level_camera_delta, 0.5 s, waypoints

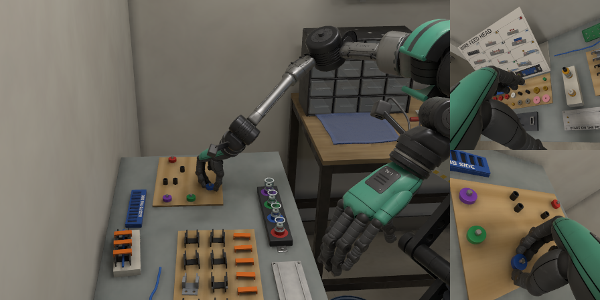R -44 806 1328, -1 100 0, -76 -1 65, 20, tips 15 27 124, 23 63 126, 7 60 126, -10 40 66, -21 39 60. L 194 506 655, 0 100 0, 90 0 44, 96, tips 15 12 123, 21 -106 124, 4 -106 125, -13 -107 122, -28 -104 102. Base. Camera 827, 0 47 89, 100 0 0

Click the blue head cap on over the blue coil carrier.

R503473498500500500482t501514497i499492498m499497498r500500495l501501496 L500500500 B500500500
